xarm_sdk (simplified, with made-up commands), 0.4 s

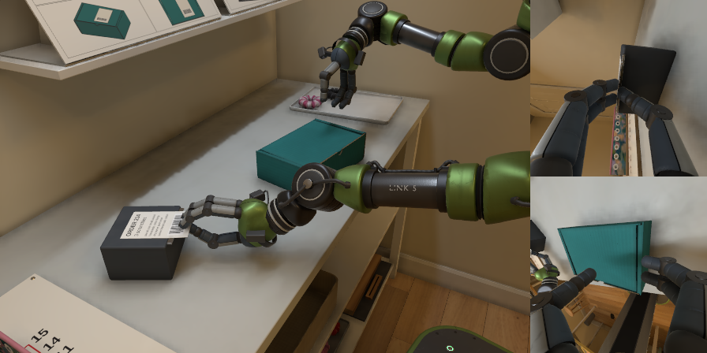R 544 -76 915, 1 47 -88, 3 -88 -47, 59, tips 0 -39 137, 12 38 139, -12 38 138. L 493 419 856, 77 64 0, 0 0 -100, 0, tips 0 5 145, 12 -7 147, -12 -7 146. Base. Camera -5 747 1289, 59 -62 -51, -74 -67 -4
right.set_servo_cartesian([544.3, -76.2, 915.2, -151.9, -1.4, 0.9])
right.set_gripper_position(400)
right.move_thumb(0.0, -38.8, 136.9)
right.move_index(11.5, 37.6, 138.5)
right.move_middle(-11.5, 37.5, 137.6)
left.set_servo_cartesian([492.9, 419.3, 855.9, -90.0, -0.1, -50.2])
left.set_gripper_position(0)
left.move_thumb(0.0, 5.3, 144.8)
left.move_index(11.5, -6.9, 146.7)
left.move_middle(-11.5, -7.1, 146.0)
base.move(0.0, 0.0, 0.0)

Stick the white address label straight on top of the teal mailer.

right.set_servo_cartesian([544.4, -76.2, 915.1, -152.0, -1.4, 1.0])
right.set_gripper_position(401)
right.move_thumb(0.0, -38.4, 137.5)
right.move_index(11.5, 37.2, 138.5)
right.move_middle(-11.5, 37.9, 137.7)
left.set_servo_cartesian([484.8, 412.8, 860.8, -90.1, 0.0, -50.2])
left.move_thumb(0.0, -8.7, 137.7)
left.move_index(11.5, 5.6, 141.0)
left.move_middle(-11.5, 3.3, 141.6)
